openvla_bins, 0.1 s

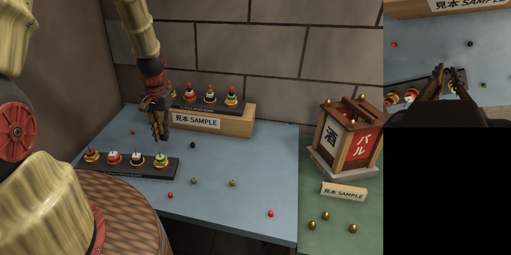R -105 27 996, 6 80 59, 93 16 -32, 17. Base. Camera 685, -5 -81 -58

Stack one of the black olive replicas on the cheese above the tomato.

112 127 121 128 128 129 29 128 128 128
